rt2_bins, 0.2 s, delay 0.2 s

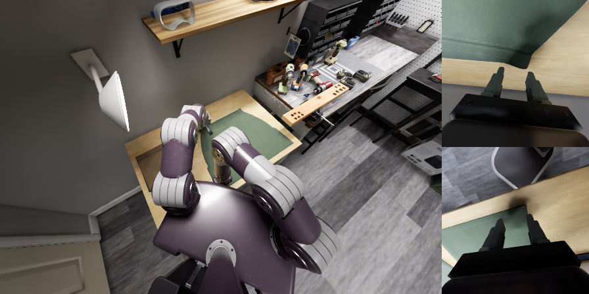R 224 97 849, -1 -1 -100, -73 69 0, 47. L 582 387 850, 33 34 -88, -72 70 0, 47. Base. Head 20 60. Camera 5 26 1704, 46 17 -87, 35 -94 0

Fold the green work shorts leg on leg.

0 128 128 120 128 128 128 128 128 126 122 128 128 128 128 128 128 128 128 128
